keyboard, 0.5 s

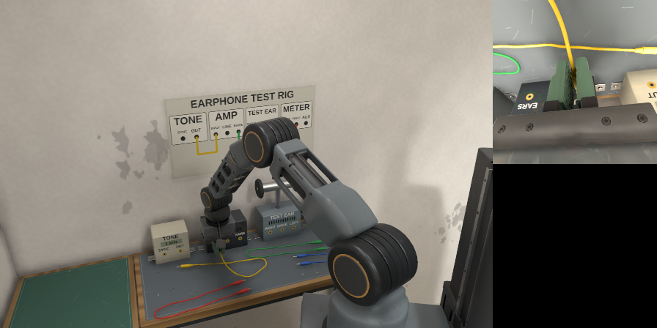R -105 685 994, -3 100 8, -94 0 -34, 8. Base. Camera 1526, -1 38 93, 100 3 0

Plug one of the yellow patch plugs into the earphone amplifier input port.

> a3 f15 w9 e1 x8
